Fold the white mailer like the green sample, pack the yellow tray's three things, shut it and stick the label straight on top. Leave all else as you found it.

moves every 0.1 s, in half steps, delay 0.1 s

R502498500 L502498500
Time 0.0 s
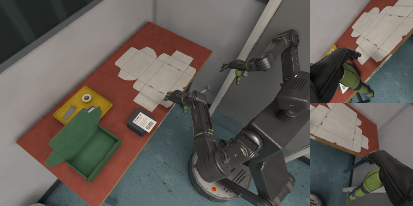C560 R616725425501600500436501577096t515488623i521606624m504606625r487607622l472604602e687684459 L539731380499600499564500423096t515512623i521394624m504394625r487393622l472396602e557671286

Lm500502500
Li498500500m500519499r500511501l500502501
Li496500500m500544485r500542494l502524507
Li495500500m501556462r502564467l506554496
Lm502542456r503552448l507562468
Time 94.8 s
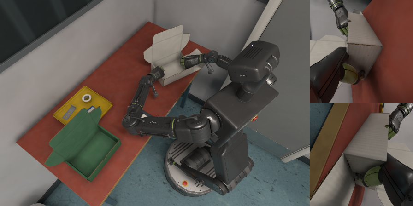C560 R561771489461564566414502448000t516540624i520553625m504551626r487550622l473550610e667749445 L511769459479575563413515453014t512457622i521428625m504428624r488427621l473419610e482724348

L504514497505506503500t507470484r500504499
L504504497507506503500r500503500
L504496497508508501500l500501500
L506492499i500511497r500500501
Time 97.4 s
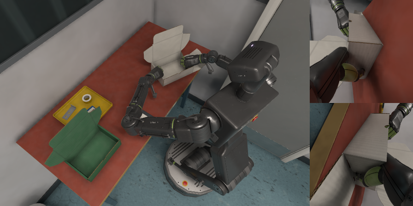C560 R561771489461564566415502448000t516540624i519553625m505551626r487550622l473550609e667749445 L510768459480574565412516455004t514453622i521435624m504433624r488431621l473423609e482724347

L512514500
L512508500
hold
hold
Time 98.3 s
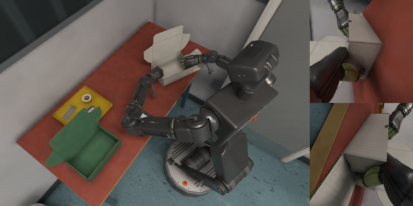C560 R561771489461564566415501448000t516540624i519553625m505551626r487550622l473550609e667749445 L510768459480573565412515455004t514453622i521434624m504433624r488431621l473423609e482724347

L512534500
L514540500501504504500
L514544502499502506500
hold
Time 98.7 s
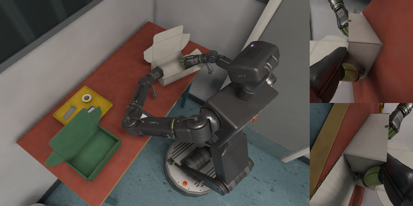C560 R561771489461564566415502448000t516540624i519553625m505551626r487550622l473550609e667749445 L510768459479574564413515454004t514452622i521434624m504432624r488431621l473423609e482724347

hold
hold
hold
Lt503485493i500505499m500502500r500502500
Lt501500500i500501500m500501500r500501500
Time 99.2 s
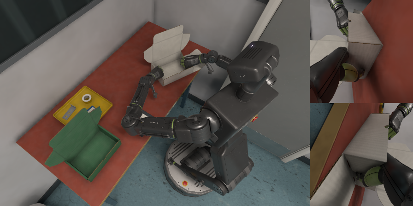C560 R561771489461564566415502448000t516540624i519553625m505551626r487550622l473550609e667749445 L511768459479574564413515454004t513452622i521435624m504432624r488431621l473423609e482724348

Ri500485494l499500500 Lt500502500i500498500m500498500r500498500l500498500
Lt501502500i500497500m500497500r500497500
Lt501500499m500497500r500497500l500501500
Ri501484493l500499500 Li500498500m500502500r500502500l500505500
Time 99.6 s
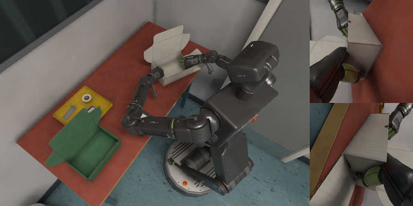C560 R561771489461564566415501448000t516540624i518553626m505551626r487550622l472550609e667749445 L512769459481575564412516455012t512458623i521432624m504430624r488428621l473422609e482724348

L506540499m500506500r500506500l500508500
L506544499t502496499m500507500r500506500l500509500
L506546499
hold
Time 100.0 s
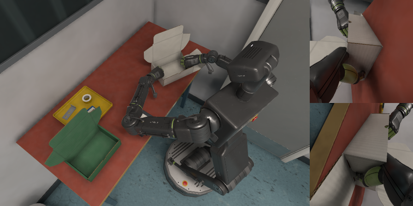C560 R561771489461564566415502448000t516540624i517552625m505551626r487550622l472550609e667749445 L512769459482575564412517455010t512459623i521431624m504436624r488434621l473431609e482724348

Lt503495498
Lt503494498m500502499
Rt500520492i503484493r500499500l500499500 Lt503493498l500502500
hold
Lt504492498
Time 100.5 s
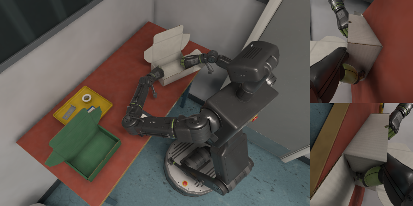C560 R561771489461564566415502448000t516540624i519553625m505551626r487550622l472550609e667749445 L512769459482575564412517455010t512459623i521431624m504436624r488434621l472432610e482724348

Rt498522491i496491496r501497498l501499499 Lt504492497m500502499
Ll501502499
Rt498514495i497495498m500497498r500498499 L504542499t504503501i500501501m500498501r500505500l500502499
Rt501501499i502498499m500499499r500499500l500500501 L504536499t503505501
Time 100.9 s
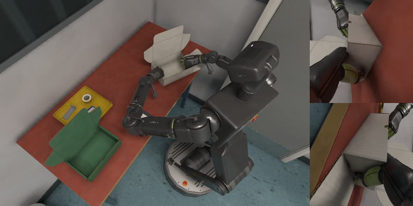C560 R561771489460563567415501448000t517540624i522553626m505551625r488549621l472549609e667749445 L512769459482575564412517455010t512458623i521431624m504436624r488434622l473432609e482724348

Rt501497500i503500499m500501499r500502500l500502501 L504528499i500502501m500498501r499500500l500501500
Rt501495500i503502499m500503499r500504500l501503500 L502520500t501503501i500503501r500498500
R508512501498500498500t500492500i503510500m500509500r500511500l500508500 L500512498t500503500i500504500l500499500
R519492489491502493500t498479500i501523501m500518501r500521501l499523500 L500504498i500505500
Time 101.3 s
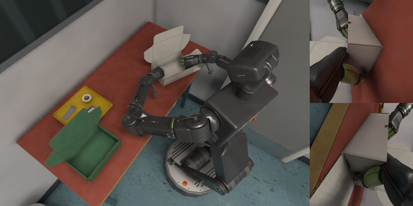C560 R561770490460563567415501448003t518535624i525554625m505553624r487552621l473551609e667749445 L512769459481575563412515455015t515464624i521433626m504434625r487435622l473433609e482724348

R527470478484504490500t497466498i499535499m500529501r500526501l499532500 L502500500i500506500
R530454473480504491500t497474499i496531498r501519500l500526500 L502500498t500502500i500505500
R530446473478504491500t498490500i496513499m499515500r501511500l501514499 Lt500502501i500505500
R525442474476502489500t500502501i497500501r500508499l501506499 Lt500501500i500502499r500501500
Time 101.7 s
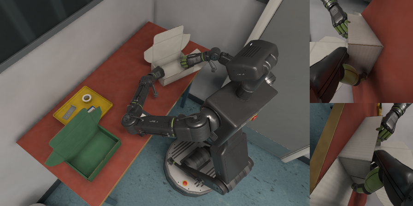C560 R566764485467574559413501450065t516505624i523588624m505581626r488578622l471583610e670744448 L512768459479574564412513455014t515466624i521439626m504434625r488434622l472432609e482724347

R519440479472500490500t500505501i499495502 Lt501493498i500505498m500501500r500502499
R510442488468498490500t500503500i499496501 Lt502486495i500507497m500503499r500503499
R505444493466496491500 Lt502485495i499509497m500504499l500501500
R503444493466496491500 Lt501489496
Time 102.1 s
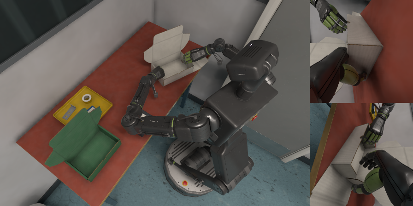C560 R570753481472587542413496450060t515509625i521585626m504584626r487584621l472587609e667737456 L512768459478573564412513455008t516461623i521441625m504436624r488437621l472432609e482724347

R501452492471496492500 L501502496r500501500
R497472490483496494500 L498502488500498500500i500509497m500501500
R490492487496494499500 L495502477500496500500
R481498481500492500500 L489502463500492500500r500501500
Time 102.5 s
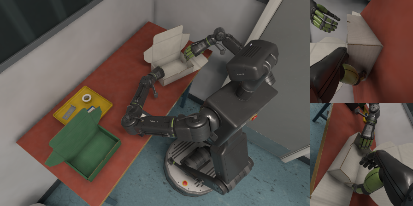C560 R570745480476594526414492449060t515509625i521584626m504584626r487584621l472587609e663734460 L512768459478574564412513454006t515461622i521441625m504438624r488437621l472433609e481723347

R474498473502490500500 L483502452500490500500
R469498468502488500500 L482502444500488500500t501490497
R467498464500486500500 L479502440500488502500i499510497r500502500
R465498465500486500500 L479502438500488500500m500501500
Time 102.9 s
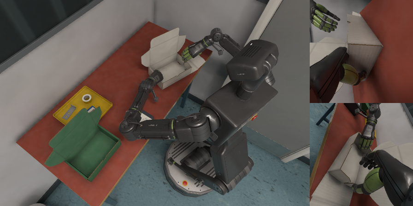C560 R565745475474594524418492443060t515509625i521584626m504584626r487584621l472587609e658735461 L508768450473574562416513448006t515461622i521441625m504438624r488438621l472433609e480723337

R467498468500488500500e460512500 L481502440500488500500t501489496
R472500472500490500500 L482502446500488500500m500502500
R476498475500490500500 L485502456500490500500
R483498482500492500500 L491502467500494500500
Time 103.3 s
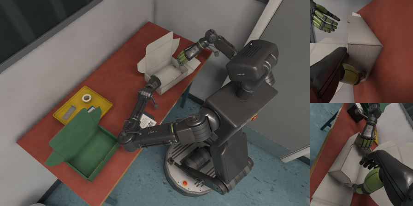C560 R558745468472594521424492436060t515509625i521584626m504584626r487584621l472587609e650737461 L504768438468573560421513441005t515461623i521441625m504439624r488439622l472433609e480723325

R495498495494496503500 L495506479500496502500
R511498517483496507500 L497510490
R526498537473494510500 L499516496
R531498544467494513500 L499522496
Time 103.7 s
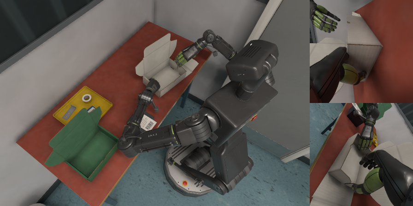C560 R556745467470594515427487433060t515509625i521584626m504584626r487584621l472587609e648738461 L502768434465573559423513438005t515461623i521441625m504439625r488439622l472433609e480723320

R531498544467494513500 L499528496
R529496544467496513500 L499534496t502487496r500502499
R529498544467496511500 L499538496498500502500
R529500544467494511500
